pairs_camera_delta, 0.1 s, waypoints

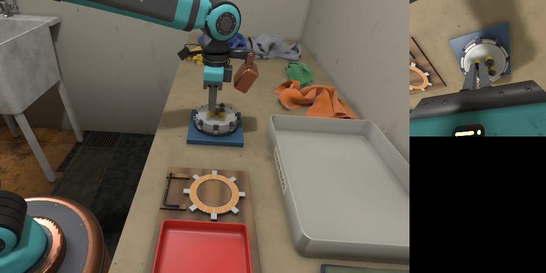R 21 -89 716, -4 79 61, 9 -60 79, 8. Camera 460, 4 -79 -61

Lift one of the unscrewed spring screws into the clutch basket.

rotation rx=+1.3 ry=-27.4 rz=-20.9 grip=-8
